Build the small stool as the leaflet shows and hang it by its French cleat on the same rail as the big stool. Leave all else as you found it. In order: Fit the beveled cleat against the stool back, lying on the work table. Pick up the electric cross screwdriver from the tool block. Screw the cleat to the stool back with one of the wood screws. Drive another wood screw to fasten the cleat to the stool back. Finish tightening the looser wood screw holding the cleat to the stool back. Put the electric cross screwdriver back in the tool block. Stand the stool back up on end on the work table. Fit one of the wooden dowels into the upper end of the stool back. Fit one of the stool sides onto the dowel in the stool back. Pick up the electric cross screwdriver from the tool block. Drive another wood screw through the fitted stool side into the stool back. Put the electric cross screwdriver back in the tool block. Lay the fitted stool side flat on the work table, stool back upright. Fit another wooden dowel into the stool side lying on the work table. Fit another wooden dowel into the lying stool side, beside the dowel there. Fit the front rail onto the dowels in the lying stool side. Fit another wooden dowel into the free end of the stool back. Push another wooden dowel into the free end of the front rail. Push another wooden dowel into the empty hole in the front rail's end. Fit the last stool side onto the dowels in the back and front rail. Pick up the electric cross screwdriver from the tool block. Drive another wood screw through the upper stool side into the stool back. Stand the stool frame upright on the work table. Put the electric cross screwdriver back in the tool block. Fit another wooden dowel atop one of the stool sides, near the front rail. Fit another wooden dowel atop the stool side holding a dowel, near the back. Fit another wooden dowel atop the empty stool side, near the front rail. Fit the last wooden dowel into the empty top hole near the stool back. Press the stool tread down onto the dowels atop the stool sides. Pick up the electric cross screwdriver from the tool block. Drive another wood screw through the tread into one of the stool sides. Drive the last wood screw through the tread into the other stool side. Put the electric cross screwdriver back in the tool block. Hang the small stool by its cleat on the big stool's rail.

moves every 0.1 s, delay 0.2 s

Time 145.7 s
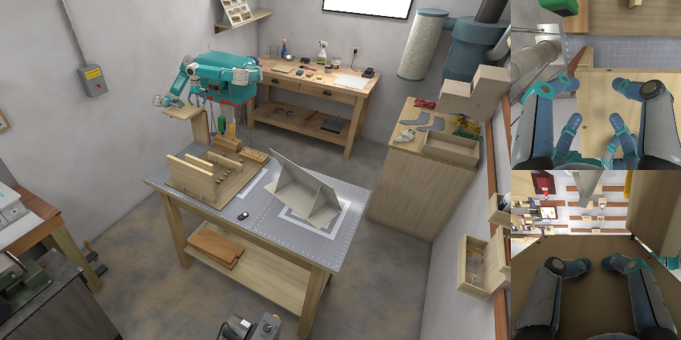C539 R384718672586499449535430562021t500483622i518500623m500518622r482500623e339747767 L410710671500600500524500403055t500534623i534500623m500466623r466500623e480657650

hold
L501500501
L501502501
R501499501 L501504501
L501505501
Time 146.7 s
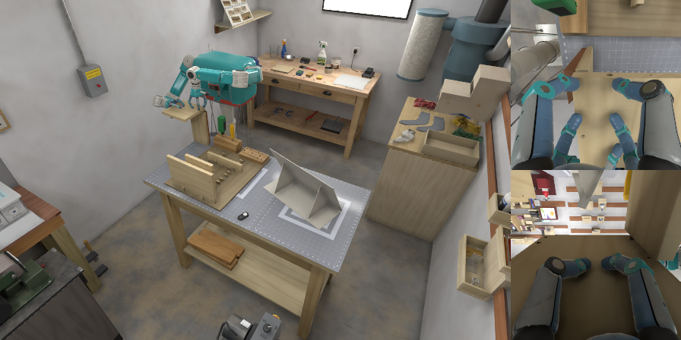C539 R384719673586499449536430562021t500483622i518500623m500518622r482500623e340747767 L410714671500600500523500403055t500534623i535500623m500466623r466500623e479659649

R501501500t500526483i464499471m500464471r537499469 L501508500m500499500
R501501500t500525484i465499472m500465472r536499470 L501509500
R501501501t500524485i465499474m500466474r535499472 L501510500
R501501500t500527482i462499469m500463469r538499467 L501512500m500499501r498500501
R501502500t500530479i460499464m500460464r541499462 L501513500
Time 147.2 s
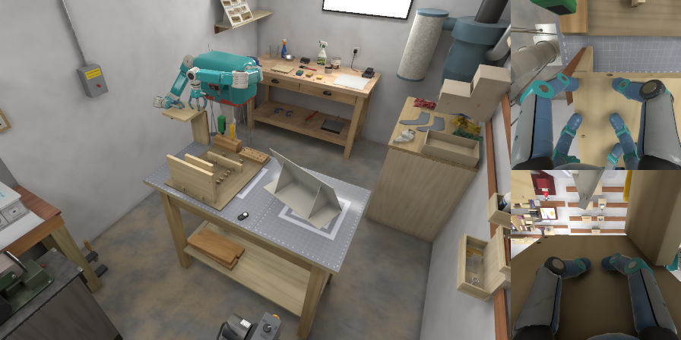C539 R384721673586499449535430562022t500483623i518500623m500518622r482500623e340748767 L410716671500600500523500403055t500534623i535500622m500466623r466500623e479661649

Rt500531477i459499461m500459461r542499459 L501514500
R501501500i459499461r542499459 L501516500t500501501
R501502500i459499461r542499459 L501518500i500500502
L501519500
L501519500m500499502
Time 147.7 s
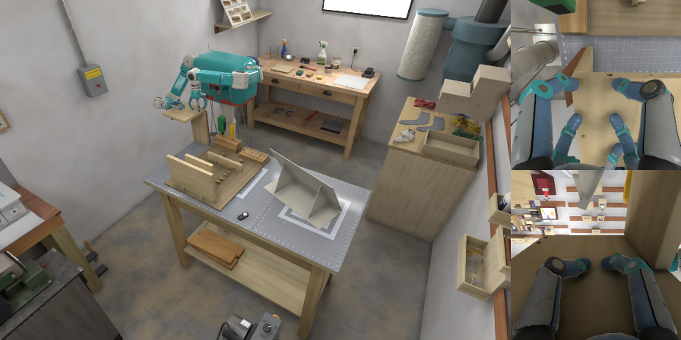C539 R384722673586498449535430562022t500483622i518500623m500518622r482500623e341748768 L410717671499600500523500403055t500534623i535500622m500466622r466500623e479661649

hold
R500499499500500500500 L500499499r497500501
Li500500503
Li500500501m500499501r498500501
R501499501 Lr501500500
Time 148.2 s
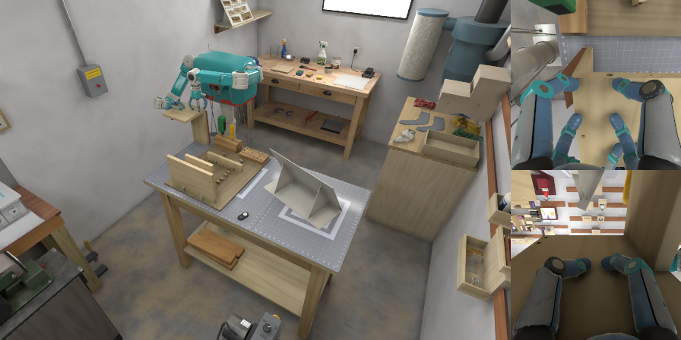C539 R384722673586498449535430562021t500483622i518500623m500518622r482500623e341749768 L410717671500600500523500403056t500535623i535500623m500465623r465500623e479662649

Li499500499m500500499
L501501501
Rt500528481i461499466m500461466r540499464 Li500500499r500500499
Rt500530479i459499462m500459462r541499460 L501494501t500503500i504500500m500496500r497500500
Rt500530478i459499461m500459461r542499459 L502486502t500501499i503500500m500497500r499500499
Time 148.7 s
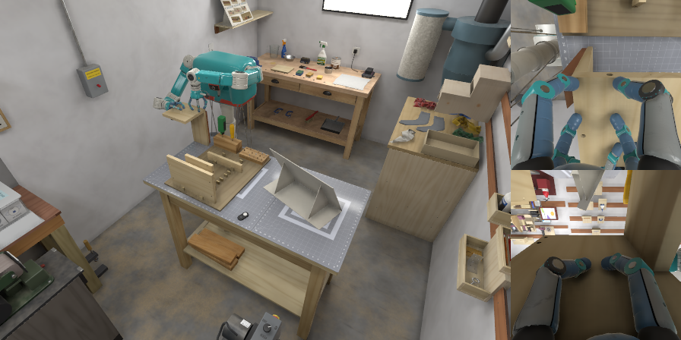C539 R384722673586498449535430562022t500483622i518500623m500518622r482500623e341748768 L410717671500600500523500403057t500535624i535500623m500465623r464500624e479662649

Ri459499461r542499459 L506478501500497500500t500506499i506500500m500494500r495500500
Ri459499461r542499459 L512476500500493500500t500501500i501500500m500499500r499500500
L525486498500485500500t500506500i506500500m500494500r494500500
L539503496500475500500t500502500i502500500m500498500r498500500
L547515495500470500500t500507500i507500500m500493500r493500500e547500493
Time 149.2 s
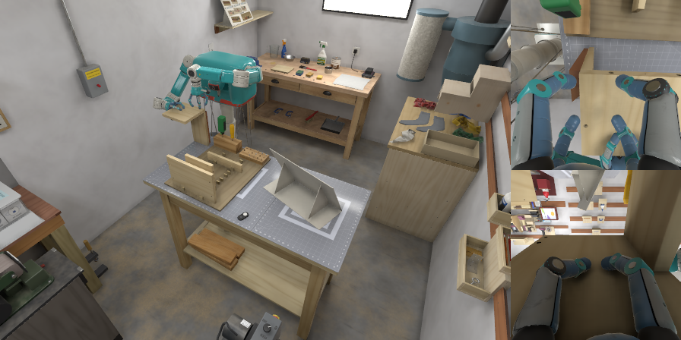C539 R383723672586498449535430562022t500483622i518500623m500518622r482500623e341748768 L412710671500600500528500404065t500539623i539500623m500461623r461500623e481658649

L549518496500469500500r494500500e548500496
L545516497500471500500
L540514497500474500500
L530511497500480499500
L520507498501487499500
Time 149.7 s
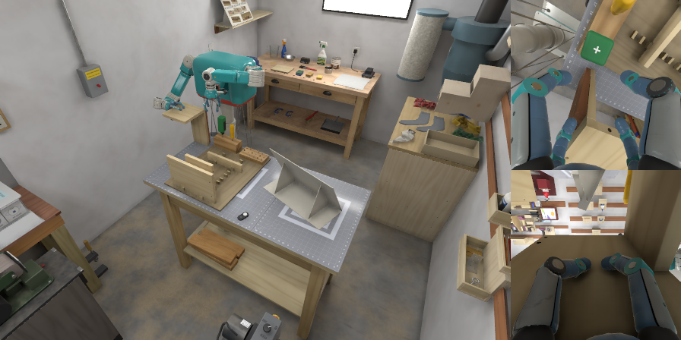C539 R384723672586498449535430562022t500483622i518500623m500518622r482500623e341748768 L435716669499600499572500431079t500546623i546500623m500454623r454500623e505658647

R500499501 L509502500500494500500
L503500501
L501499501500500500500
hold
hold
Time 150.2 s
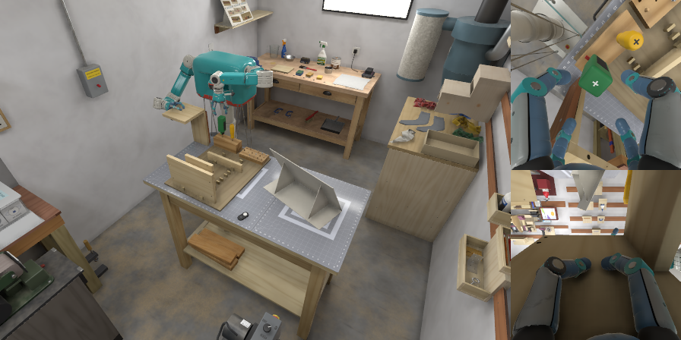C539 R384723672586498449535430562022t500483622i518500623m500518622r482500623e341748768 L445720668500600499585500448080t500547623i546500623m500453623r453500623e514659648

hold
hold
L500499500
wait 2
L501504501500498500500t500499500i499500500m500501500r501500500
L502511502500495500500t500496500i496500500m500504500r504500500
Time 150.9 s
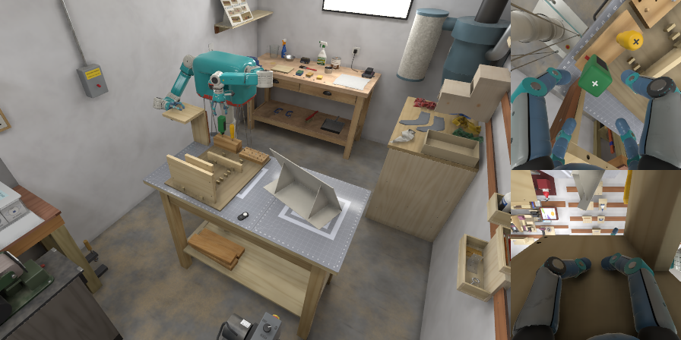C539 R383723672586498449535430562022t500483622i518500623m500518622r482500623e341748768 L445720668500600500585500448080t500547623i546500623m500453623r453500623e514659648

L504519503500492500500t500490499i486500499m500514499r514500499
L504524502500491500500t500497500i497500500m500503500r503500500
L502527501500494500500t500494499i492500499m500508499r508500499
L501528501t500485497i480500495m500520495r520500495
L501528501t500496500i494500500m500506500r506500500e495513497
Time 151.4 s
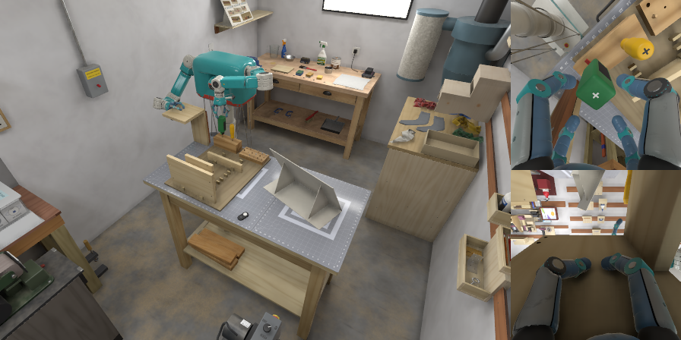C539 R384723672586498449535430562022t500483622i518500623m500518622r482500623e341748768 L446728668500600500590500457065t500540623i538500623m500461623r461500623e514663647

L501527501t500502501i504500501m500496501r496500501
L500526501i510500503
L500525500i506500501m500494501r494500501
L501519500
L501511501
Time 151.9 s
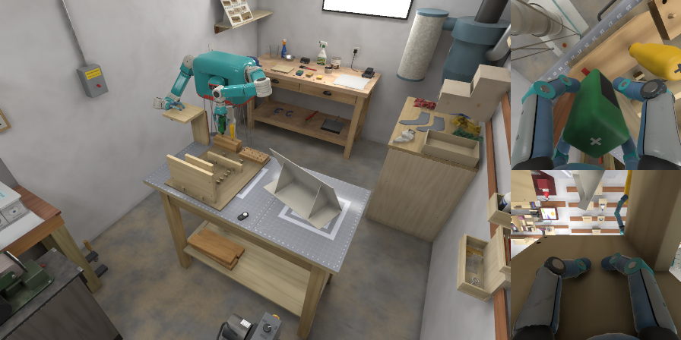C539 R383723672586498449535430562022t500483622i518500623m500518622r482500623e341748768 L446744668500600500591500458057t500536623i534500623m500466623r466500622e512671645

L501505501
hold
hold
Rt500530479i459499460r542499458 Lt500496500i496500500m500504500r504500500
Lt500488500i488500500m500512500r512500500
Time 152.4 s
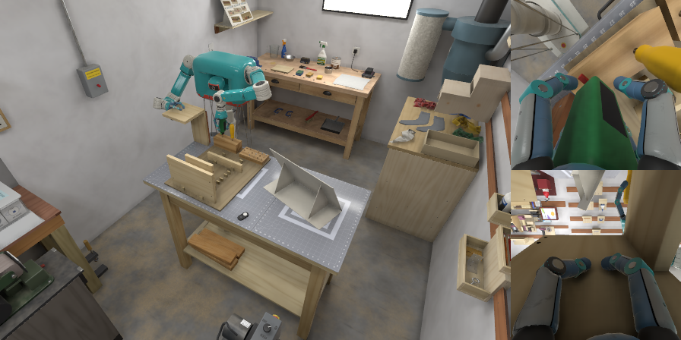C539 R383723672586498449535430562022t500483622i518500623m500518622r482500623e341748768 L446750668500600500591500458060t500536623i537500623m500463623r463500623e511675644

Lm500512500
Lt500492500i491500500r509500500
Lt500492497i487500495m500513495r513500495
Lt500481490i472500484m500530484r529500484
Lt500470480i459500469m500542468r541500469
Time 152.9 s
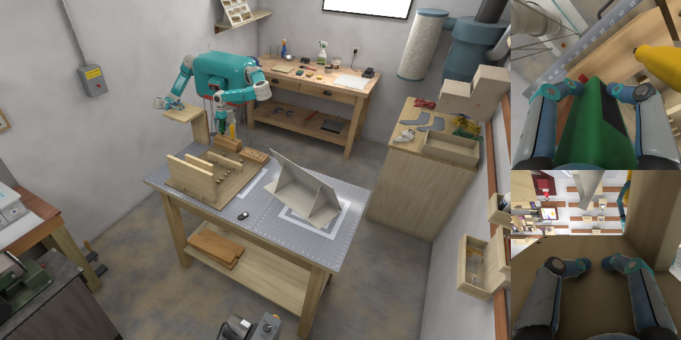C539 R383723672586498449535430562022t500483622i518500623m500518622r482500623e341748768 L446750668500600500591500458040t500525623i527500623m500472624r473500623e511675644

Lt500470479i458500466m500544465r542500466
Li458500467m500543466r542500467
Lt500471480
hold
hold
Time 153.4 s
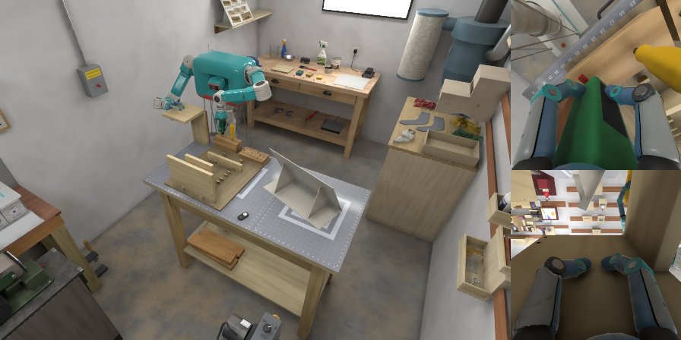C539 R383723672586498449535430562022t500483622i518500623m500518622r482500623e341748768 L446750668500600500591500458035t500523621i524500622m500474622r476500622e511675644

L500493501
L500487501
L501475501
L501465501
L500458501
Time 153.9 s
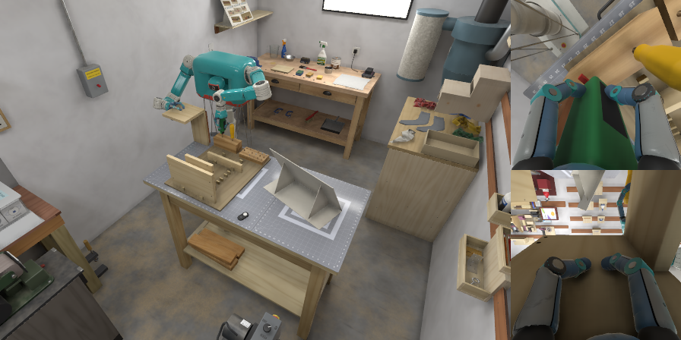C539 R383723672586498449535430562022t500483622i518500623m500518622r482500623e341748768 L446748668500600500591500458035t500523621i524500622m500474622r476500622e511674644

L500458499
L502464490500499500500
L505472478500497500500
L507483463500495500500e516494505
L509492452500494500500e515499504
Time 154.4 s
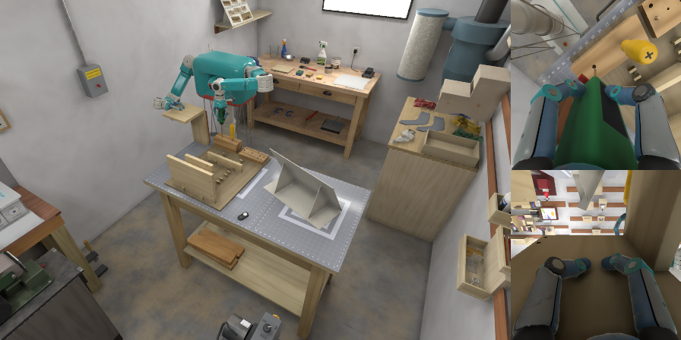C539 R383723672586498449535430562022t500483622i518500623m500518622r482500623e341748768 L446729666500600500591500459035t500523621i524500622m500474622r476500622e515663647

L515498451500493500500e516503504
L522500457500492500500e520502506
L532500468499493500500
L540500478499493500500
L549502487500493500500
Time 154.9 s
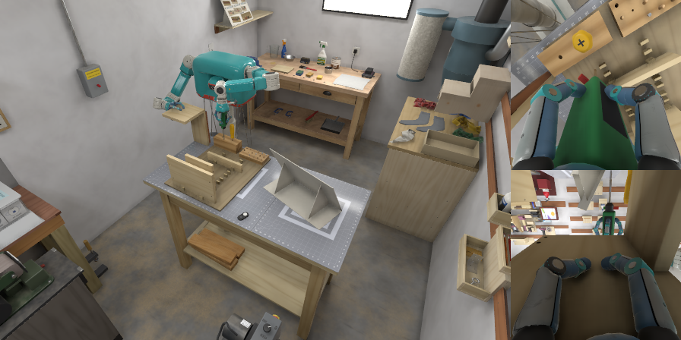C539 R383723672586498449535429562022t500483622i518500623m500518622r482500623e341748768 L453725643500600501595500470035t500523621i524500622m500474622r476500622e525663649

Rt500529480i458499460m500459460r542499458 L555503494500493500500
L558503497499493500500
L558502497499492500500
L558503497500492499500
L556503497500493499500
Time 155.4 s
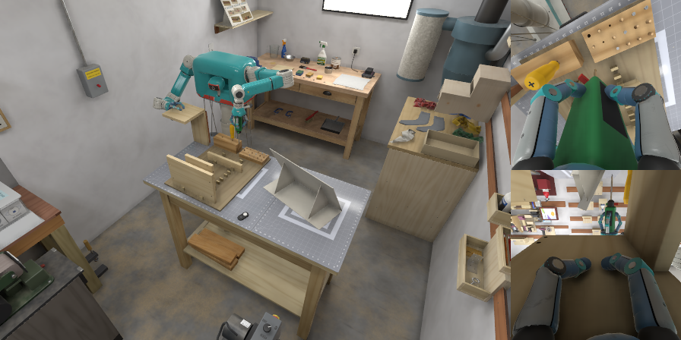C539 R383723672586498449535430562022t500483622i518500623m500518622r482500623e341748768 L480728635500600500598500483035t500523621i524500622m500474622r476500622e547663661

L550502497500494500500
L542501498500495500500
L530500499500496500500
L518499499
L508499500
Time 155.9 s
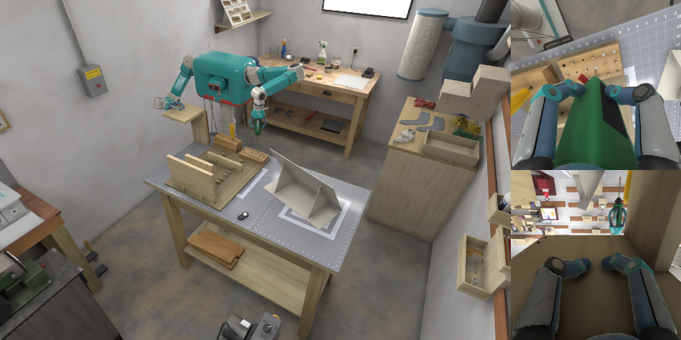C539 R384723672586498449535430562022t500483622i518500623m500518622r482500623e341748768 L508730634500600500600500495035t500523621i524500622m500474622r476500622e563661678

hold
hold
hold
L501504501
L502510501
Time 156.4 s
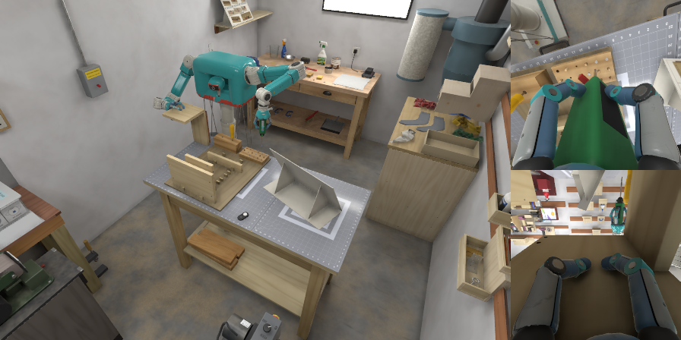C539 R384723672586498449535430562022t500483622i518500623m500518622r482500623e341748768 L513731633500600500600500497035t500523621i524500622m500474622r476500622e564660681

L503517502
Ri458499460r542499458 L503520502
Ri458499460r542499458 L502516502
Ri458499460r542499458 L501510501
Ri458499460r542499458 L501503501
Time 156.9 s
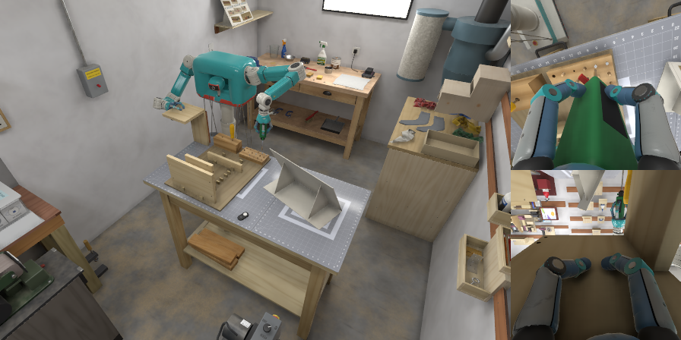C539 R384723672586498449535430562022t500483622i518500623m500518622r482500623e341748768 L514739634500600500600500497035t500523621i524500622m500474622r476500622e564661680

Ri458499460r542499458
Rt500529481i458499460r542499458
Ri458499460r542499458
Ri458499460r542499458 L500498501
Ri458499460r542499458 L500499501
Ri458499460r542499458 L500500501
Ri458499460r542499458 L500500501
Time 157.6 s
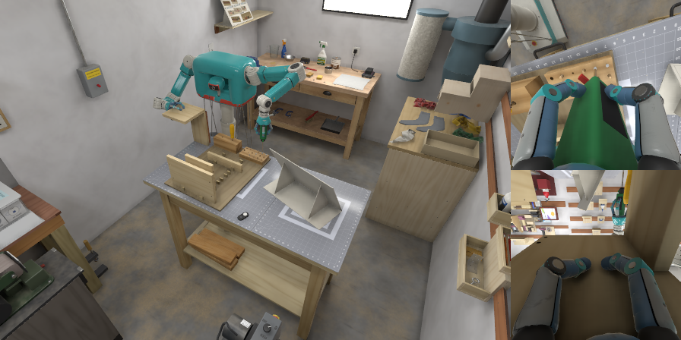C539 R384723672586498449535430562022t500483623i518500623m500518622r482500623e341748768 L514741634500600500600500497035t500523621i524500622m500474622r476500622e564662680

Ri458499460r542499458 L500500501
Ri458499460r542499458 L501500501
Ri458499460r542499458 L501501501t500471481i459499467r541499467
Ri458499460r542499458 Li459499467r541499467
Ri458499460r542499458 Li459499467r541499467
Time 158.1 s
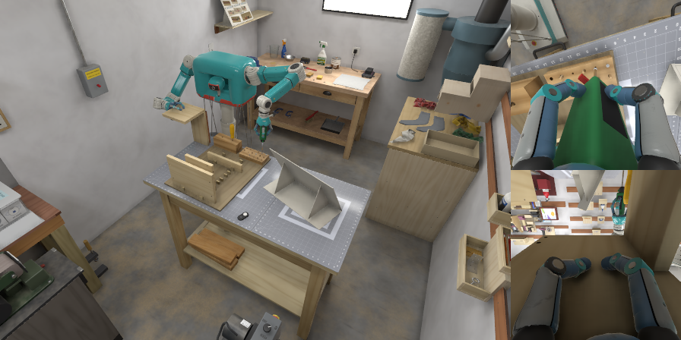C539 R383723672586498449535430562022t500483623i518500623m500518622r482500623e341748768 L514742634500600500600500497035t500523621i524500622m500474622r476500622e564662679

Ri458499460r542499458 Li459499467r541499467
Ri458499460r542499458 Li459499467r541499467
Ri458499460r542499458 Li459499467r541499467
Ri458499460r542499457 L500499500i459499467r541499467
Ri458499460r542499457 Li459499467r541499467
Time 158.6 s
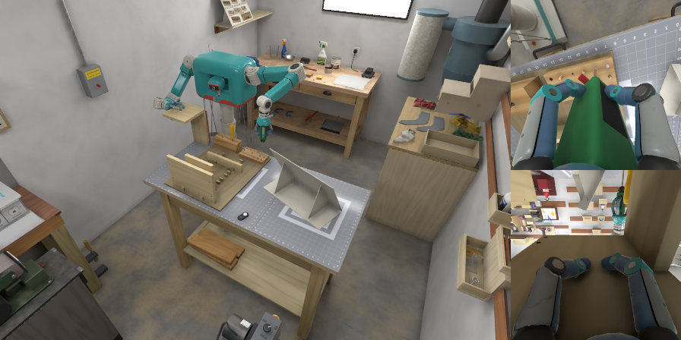C539 R384723672586498449535430562022t500483623i518500623m500518622r482500623e341749768 L514743634500600500600500497035t500523621i524500622m500474622r476500622e564662679

Ri458499460r542499457 Li459499467r541499467
Ri458499460r542499457 Li459499467r541499467
Ri458499460r542499457 Li459499467r541499467
Ri458499460r542499457 Li459499467r541499467
Ri458499460r542499457 L500497501i459499467r541499467
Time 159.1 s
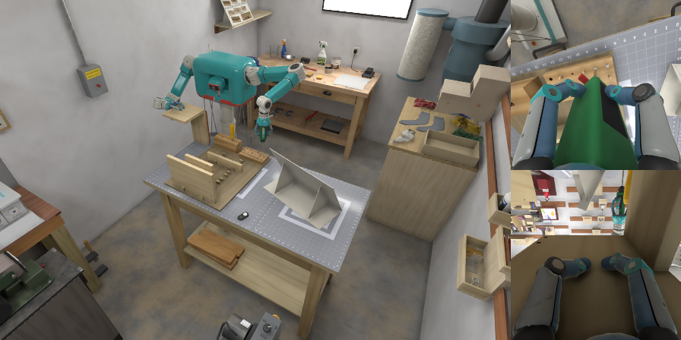C539 R384723672586498449535430562022t500483623i518500623m500518622r482500623e341748768 L514743634500600500600500497035t500523621i524500622m500474622r476500622e564662679

Ri458499460r542499457 L500491501i459498467r541498467
Ri458499460r542499457 L500481501i459498467r541498467
Ri458499460r542499457 L499468503i459498467r541498467
Ri458499460r542499457 L493461507i459498467r541498467
Ri458499460r542499457 L482462515i459498467r541498467
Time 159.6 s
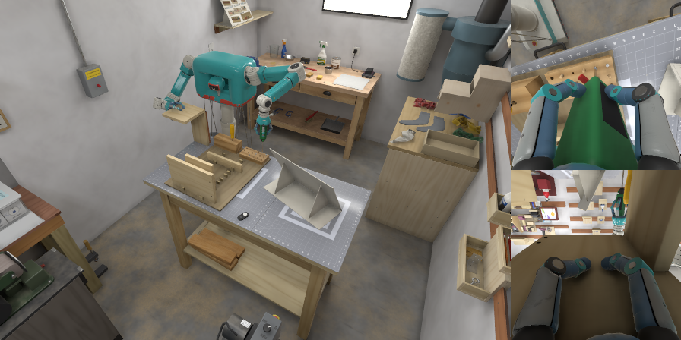C539 R383723672586498449535430562022t500483623i518500623m500518622r482500623e341748768 L514739634500600500600500497035t500523621i524500622m500474622r476500622e564661680

Ri458499460r542499457 L472465522i459498467r541498467
Ri458499460r542499457 L463469529i459498467r541498467
Ri458499460r542499457 L458472534i459498467r541498467
Ri458499460r542499457 L456472536501500499500i459498467r541498467
Ri458499460r542499457 L456472536i459498467r541498467
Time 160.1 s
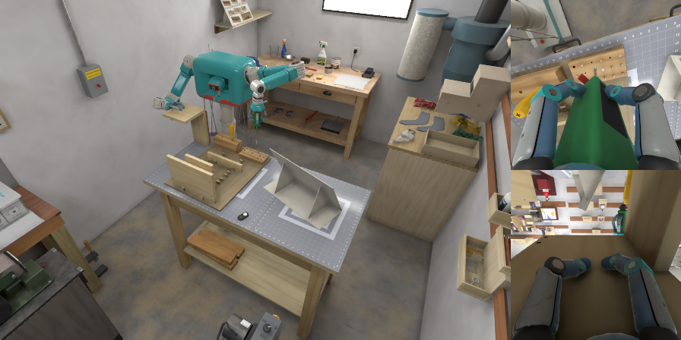C539 R384723672586498449535430562022t500483623i518500623m500518622r482500623e341748768 L502721643500600500600500497035t500523621i524500622m500474622r476500622e563659681

Ri458499460r542499457 L456472535i459498467r541498467e471493471
Ri458498460r542499457 L456472535i459498467r541498467e465489470
Ri458498460r542499457 L456472535i459498467r541498467e458487470
Ri458498460r542499457 L456473536i459498467r541498467e452486472
Ri458498460r542499457 L456472536i459498467r541498467e447482477
